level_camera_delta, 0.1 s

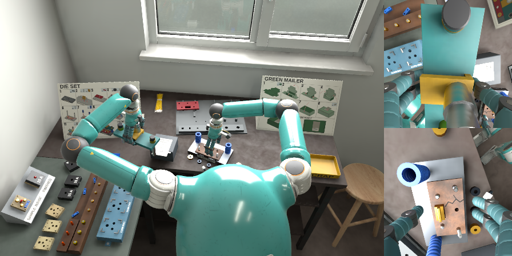R 120 1152 1059, 0 100 -1, -50 0 -86, 78, tips 0 -48 145, 12 47 146, -12 47 147. L -238 990 976, 0 100 0, 44 0 90, 65, tips 0 41 145, 12 -41 146, -12 -41 146. Base. Camera 1979, 1 69 72, 100 -1 0

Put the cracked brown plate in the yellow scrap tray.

R503501501500493500501t500500500i500500500m500501500 L500495499500500500485t500453481i500540489m500541488 B500500500
